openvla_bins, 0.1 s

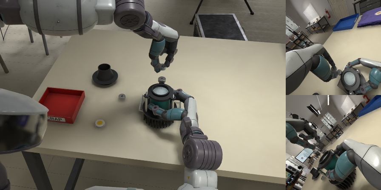R 60 21 995, -76 -27 60, 63 -53 56, 58, tips 26 18 153, 31 95 154, 6 96 154. L 62 -97 958, 0 75 66, -72 46 -53, 8, tips 21 -38 153, 24 -78 155, 9 -55 83. Base. Camera 746, 0 -75 -66

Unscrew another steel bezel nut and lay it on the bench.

128 128 128 128 128 128 91 128 128 128 128 128 128 128 128 128 122 126 146 127 139 138 0 129 127 127 129 129 127 128 127 127 128 128 128
